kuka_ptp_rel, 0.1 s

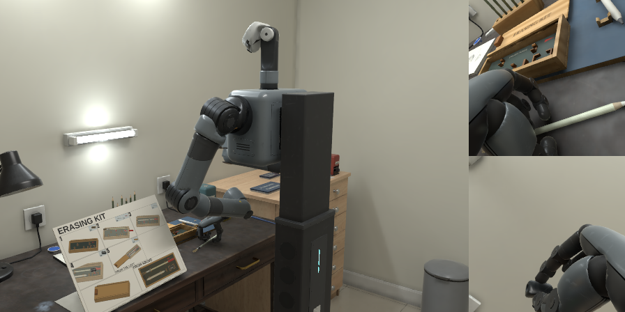R joints 1 30 -24 114 -42 -42 61, 611 -217 326, 73 -15 -67, 68 3 73, 2, tips 17 33 123, 24 58 125, 6 45 63, -14 43 57. L joints 19 22 -90 97 -12 -97 126, 326 16 2, 0 1 -100, -84 -55 -1, 10, tips 17 -28 108, 26 -64 109, 6 -44 75, -13 -40 66. Torso joints 755. Base. Camera -901 1301 696, 64 -75 -19, -76 -65 0

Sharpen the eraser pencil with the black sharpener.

R: GRIP(0.6)
L: PTP_REL {A1 -0.29, A2 1.33, A3 -0.10, A4 1.02, A5 -0.94, A6 2.09, A7 0.88}
L: GRIP(10.2)
